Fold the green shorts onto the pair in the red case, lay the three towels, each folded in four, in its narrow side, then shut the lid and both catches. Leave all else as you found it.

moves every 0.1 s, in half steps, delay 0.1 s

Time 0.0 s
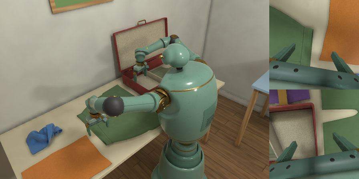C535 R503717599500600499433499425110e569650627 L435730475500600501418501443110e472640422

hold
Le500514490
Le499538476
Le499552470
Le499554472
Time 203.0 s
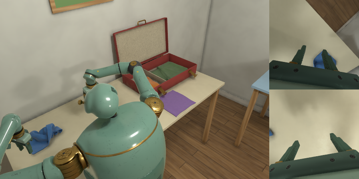C535 R417718535490599511576500565094e495653529 L347715427497600504406496533049e352681356

hold
hold
hold
hold
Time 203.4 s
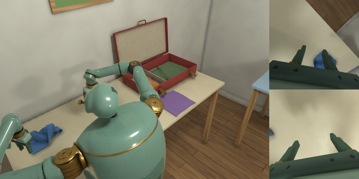C535 R417718535490599511576500565094e495653529 L348715427497600503406496533049e352681356

L496506510500498500500
L491514522500494500500
L487518529500492500500
L484520533498490500497
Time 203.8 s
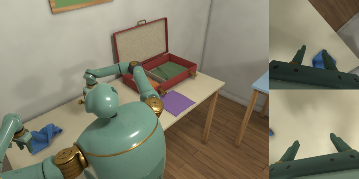C535 R417718535490599511576500565094e495653529 L346717430497600503405496530049e351682358

L484524539498488498500
L482526543500488500500
L480528545500488500500
L480530547500488500497
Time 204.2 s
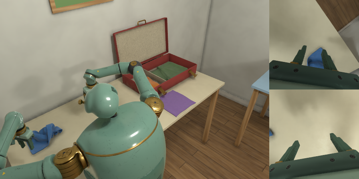C535 R417718535490599511576500565094e495653529 L342723439498600502402498522046e350685367

L478530547500486500500
L478530547500486500500
L480530545500488500500
L482528543500488500497
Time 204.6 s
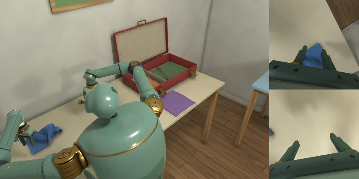C535 R417718535490599511576500565094e495653529 L337730450500600500401500511043e350689378

L482524539500490500500
L484522535500490500500
L487518529500492502500
L489514523502494502500
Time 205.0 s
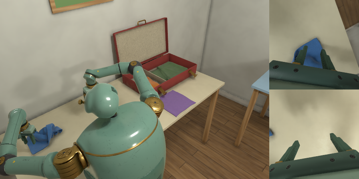C535 R417718536490599511576500565094e495653529 L333735458501600499400501503040e352692388

L493508514502496500500
L498502504
hold
hold
hold
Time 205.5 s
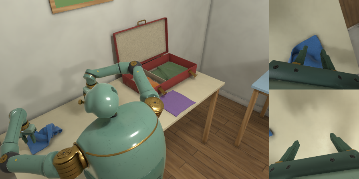C535 R417718535490599511576501565094e495653529 L332737461500600500400500501040e353692392

L502510502
L504522506500502500500
L504530508500504500500
L504534508500504502500
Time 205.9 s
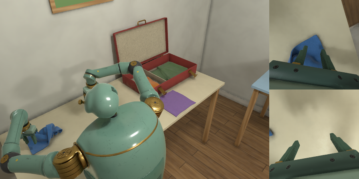C535 R417718536490599511576501565094e495653529 L332740462500600500400500502040e353694393

L504538506500506502500
L502540502
L500536500502502500500e508526502
L500534500
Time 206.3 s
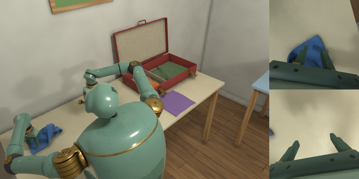C535 R417718536490599511576501565094e495653529 L332749463500600500400500505040e355698394

L502528500
L502522500
L500512500
hold
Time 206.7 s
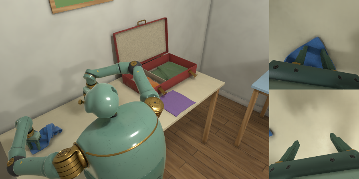C535 R417718536490599511576501565094e495653529 L332755463500600500400500506040e356702394

hold
hold
hold
hold
L500498498
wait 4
L502504500
L502506500
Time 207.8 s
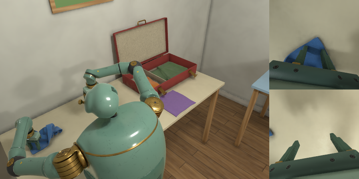C535 R417718536490599511576501565094e495653529 L332755463500600500400500506040e356703394

L500506500
L500504498500500500497
L500506498
hold
